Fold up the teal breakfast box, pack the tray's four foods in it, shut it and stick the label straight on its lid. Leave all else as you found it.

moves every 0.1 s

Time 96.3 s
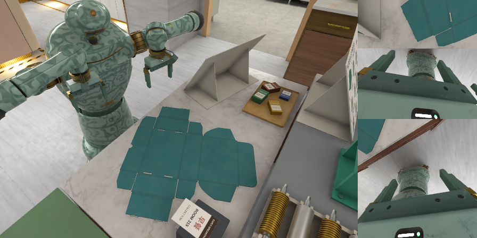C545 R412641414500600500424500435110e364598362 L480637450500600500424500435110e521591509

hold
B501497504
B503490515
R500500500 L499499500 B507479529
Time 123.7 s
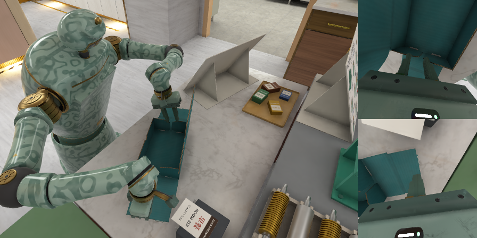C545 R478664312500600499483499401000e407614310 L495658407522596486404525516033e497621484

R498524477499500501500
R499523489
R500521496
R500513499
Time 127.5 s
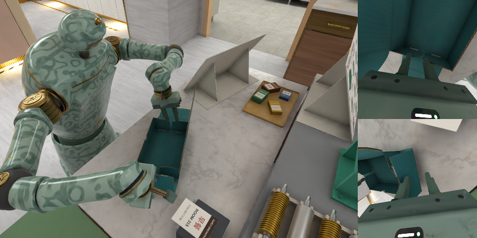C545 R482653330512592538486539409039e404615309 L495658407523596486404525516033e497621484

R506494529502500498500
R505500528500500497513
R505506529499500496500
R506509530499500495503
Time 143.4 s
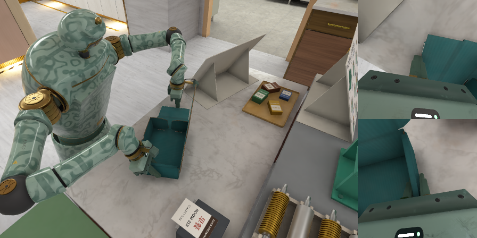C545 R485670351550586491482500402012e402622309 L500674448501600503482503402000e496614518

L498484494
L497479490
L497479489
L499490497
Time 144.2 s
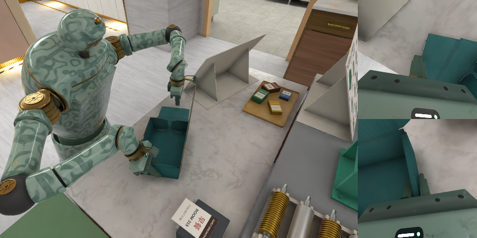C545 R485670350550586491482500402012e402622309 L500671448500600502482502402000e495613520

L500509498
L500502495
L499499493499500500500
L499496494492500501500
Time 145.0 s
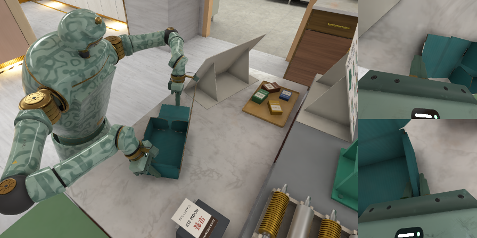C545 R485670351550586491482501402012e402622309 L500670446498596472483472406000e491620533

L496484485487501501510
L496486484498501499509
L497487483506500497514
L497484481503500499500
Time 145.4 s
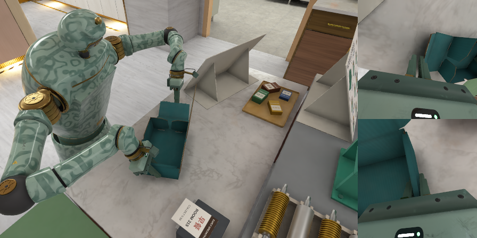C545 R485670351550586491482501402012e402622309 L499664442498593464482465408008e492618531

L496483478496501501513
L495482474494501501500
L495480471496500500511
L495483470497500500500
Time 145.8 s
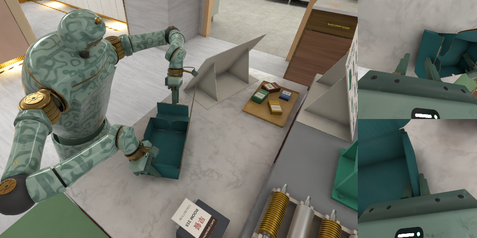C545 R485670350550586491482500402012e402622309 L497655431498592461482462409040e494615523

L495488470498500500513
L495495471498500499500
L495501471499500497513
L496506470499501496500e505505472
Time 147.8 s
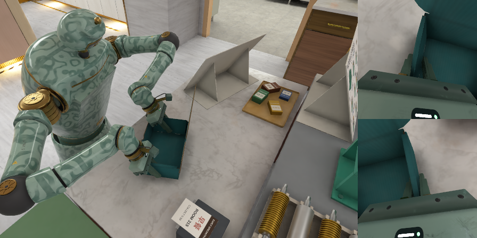C545 R485670350550586491482500402012e402622309 L492670406552585490483499401024e492602474

L501501506501500500490
L501501505501500499490
L501501504501500499491
L501501503501500500492
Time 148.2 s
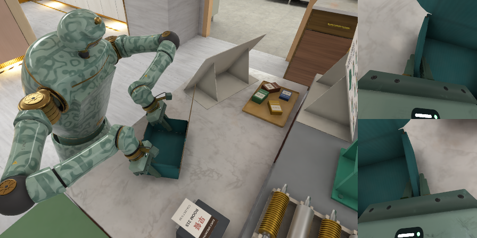C545 R485670350550586491482500402012e402622309 L493670407552585490483499401015e492602475

hold
hold
hold
L501501500501500500497
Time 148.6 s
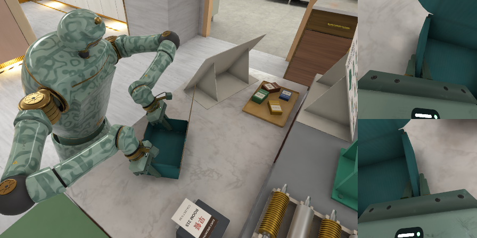C545 R485670350550586491482500402012e402622309 L493670408552585490483499402011e492602476

hold
hold
hold
hold
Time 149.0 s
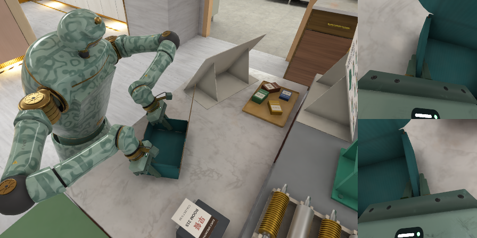C545 R485670351550586491482500402012e402622309 L493670408552585491483500402009e492602476

hold
hold
hold
hold
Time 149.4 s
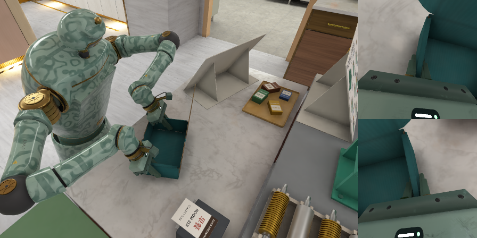C545 R485670350550586491482500402012e402622309 L493670408552585491483500402009e492602476

hold
hold
L501501499500500500505
L501503499
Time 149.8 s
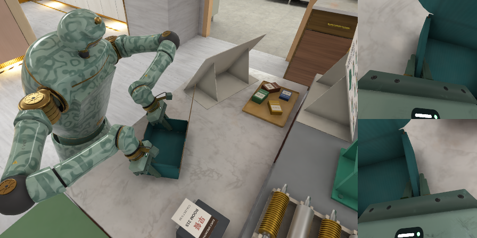C545 R485670350550586491482500402012e402622309 L493670408552585491482500402014e492602476

L500506500
L500510500
L500512500
L500511501501500500497
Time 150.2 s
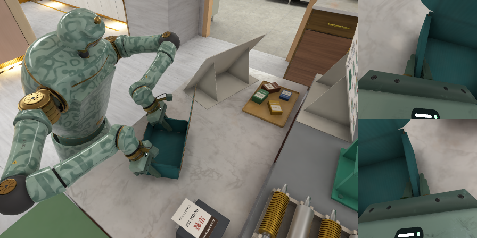C545 R485670350550586491482500402012e402622309 L493671407551585490482499402014e493603476

L501510501
hold
hold
hold
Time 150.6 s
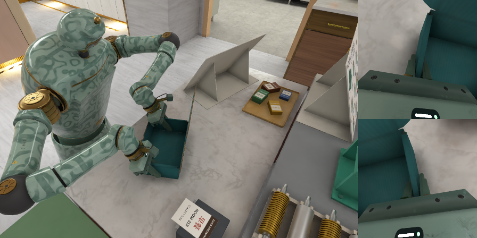C545 R485670350550586491482500402012e402622309 L492671408550586491483500401011e493603476

hold
R501503499 L502502500
R501498499 L502497500500500497503
R501497499 L502496500
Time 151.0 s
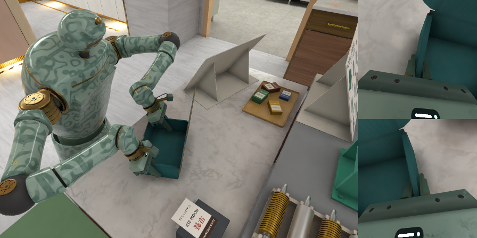C545 R485670350550586491482500402012e402622309 L493671408550586492483500401014e492602476

hold
hold
hold
L500500500
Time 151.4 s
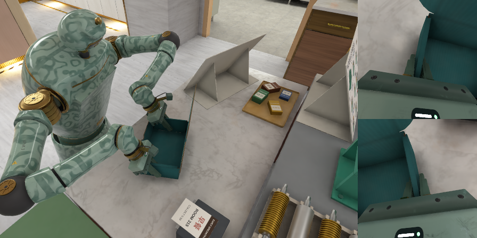C545 R485669350551585491482500402012e402622309 L493670408552585491483500401014e492602476

R500501500500500499497 L500500500500500499495
hold
hold
hold
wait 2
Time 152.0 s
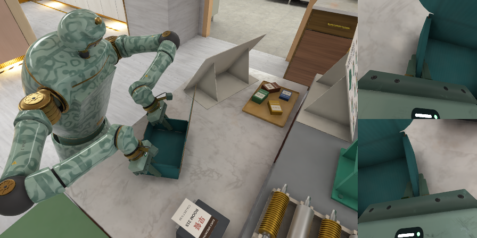C545 R485669350552585491482500402009e402622309 L493670408552585491483500402009e492601476

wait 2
R500505500 L500505500
R500509500e500500500 L500509500
R500514500 L500513500
R499517500 L500517500
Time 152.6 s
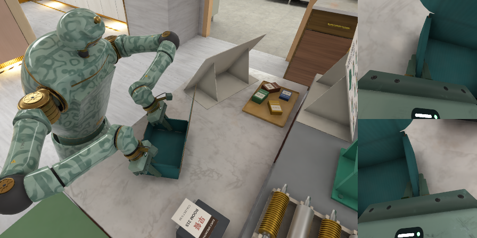C545 R485670350552585491482500402010e402621309 L493671408553585491483500402009e492602476

R499518500 L500517500e503514498
R500518500 L500517500e503513498
Le501509496
hold
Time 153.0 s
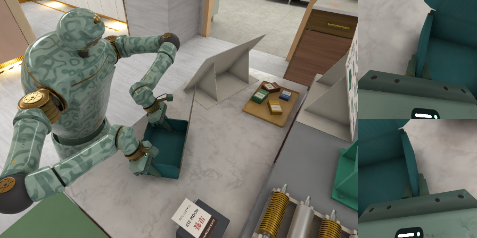C545 R485671350550586491482500402010e402621309 L493672408550586491483500401010e493604476

hold
hold
hold
hold
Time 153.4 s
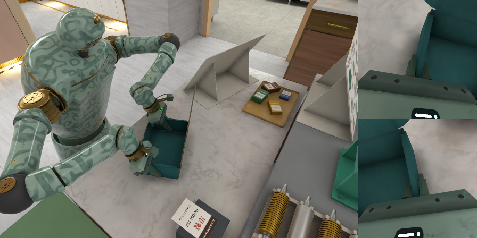C545 R485671350550586491482500402009e403621309 L492672408550586491483500401010e493604476

hold
hold
hold
hold
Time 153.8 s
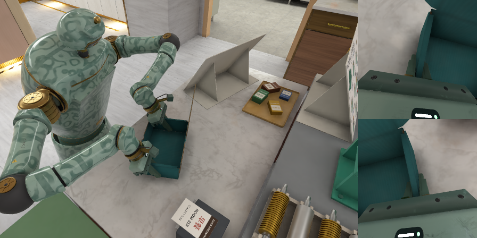C545 R485671350550586491482500402009e403621309 L492672408549587491483500401010e493604476

hold
hold
hold
R501515499499500497504 L502513499500500496504
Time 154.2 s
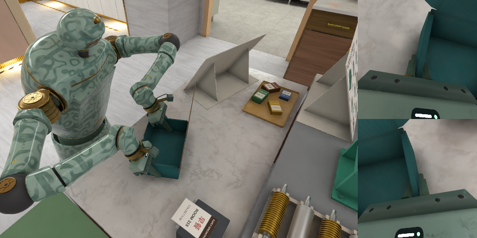C545 R485671350550586491482500402009e403621309 L492672408549587491483500401009e493604476

hold
R501516499 L502514500
R502518499 L502516500
R502520499 L502518500
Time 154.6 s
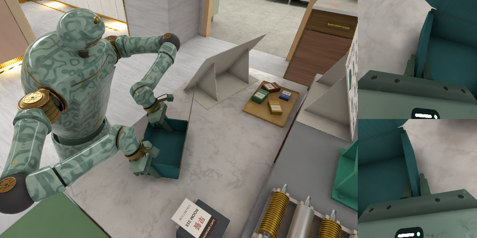C545 R484671350549587491482500402013e403621309 L492672408549587491483499401013e493605476

L502519500
L503518500
hold
hold
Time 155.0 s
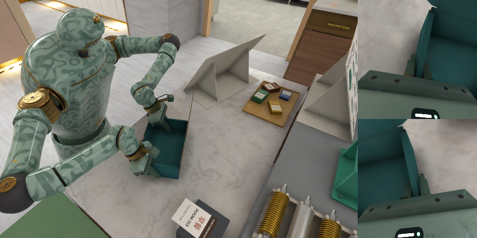C545 R484671351548587491482500402013e403621309 L492672408548587490483499402013e493605477

hold
hold
R502519499499500495529 L503518500501500494529
hold
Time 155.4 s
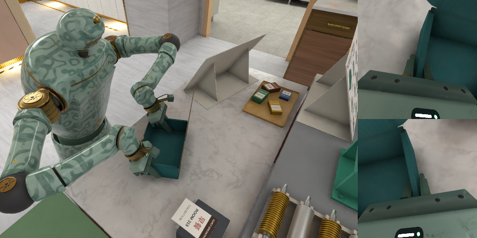C545 R484671351549587492483501402025e403621309 L492672408547588490483498402032e493605477

hold
hold
R503519497497501494500 L504517501502499492500
R504517495494503492500 L506515504504497489500
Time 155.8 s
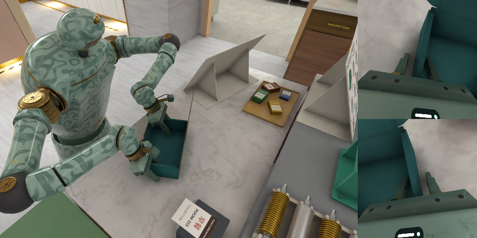C545 R484671351549587492483500402042e403622309 L492672408547588490482499402042e493605476

R504515492491505491500 L507513506506495486500
R504514490488507490500 L508512508509493485500
R503514489488507490500 L507512509509492486500
R503515492492505492500 L505513506506494489500
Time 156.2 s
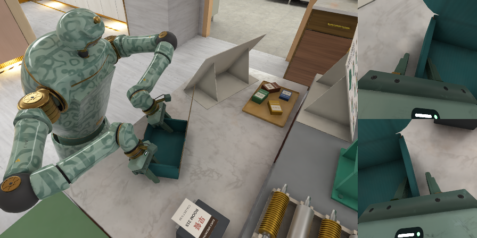C545 R485670348553582477476489404042e405622309 L494671410557582503490510401042e490600470

L504514503
R502517497
hold
hold
R499506499500501497500 L500504500501500497500
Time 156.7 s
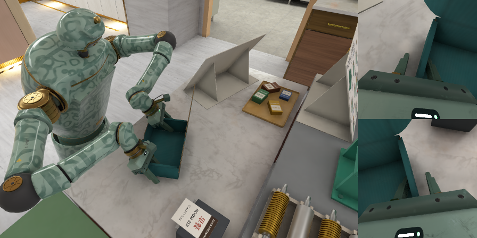C545 R485670347554581475475487404042e405622310 L494671411559581505492512401042e489599469

R496493500502499500500 L496492500499502500500
R493473502504497503500 L493474499497503503500
R489454505507496505500 L488456499495504507500
R488449504509496507500 L486451503495505511500e501479528
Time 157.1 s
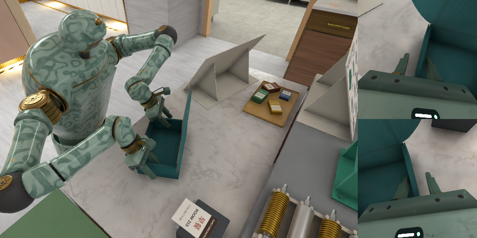C545 R482659348548586483479493403042e402616309 L491660410552586499487507401042e489593475

R488454500509496509500 L489455512495504512500e504486535
R490468493505497506500 L495472530497503509500
R491479489 L499487547499501505504
R494492491 L501498552501500504500
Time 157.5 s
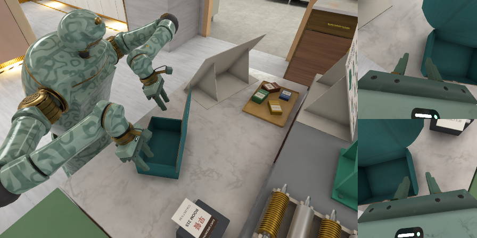C545 R477644346542591492483500401042e398610308 L488647422540591492482500402046e491588493

R499498496 L503501549501499503500
L502502540501499502500
L501502529501500502504
R499501500 L501502515
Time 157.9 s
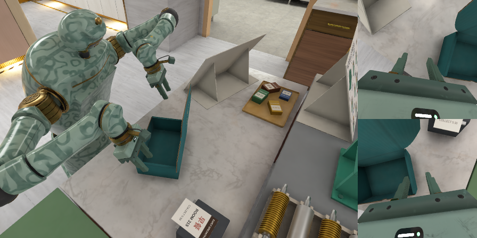C545 R477644345542590492483500401042e397610308 L489647439537592493482500402050e491589511

hold
hold
hold
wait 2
L499501501
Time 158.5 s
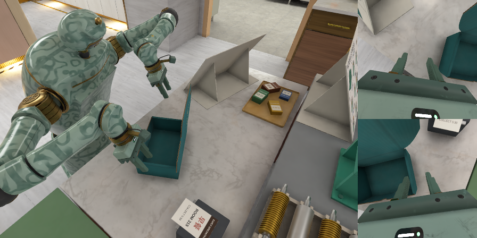C545 R477644345542591492483500402042e397610308 L489647440537593493482500402050e490589512

hold
hold
hold
R500499500 L499499500
R499495500e499495501 L499495501e497492500
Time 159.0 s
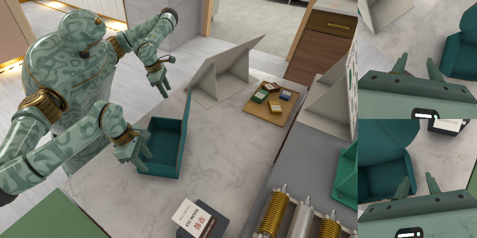C545 R477644345542591492483500402042e397610308 L489647440537593494482500402050e490589512

R499489501e498491502 L498489501500500499500e492483501
R498483501e498487503 L498484501e489477502
R498481501e497485503 L499481500e488474502
R499477500e497481504 L499477500e487471503
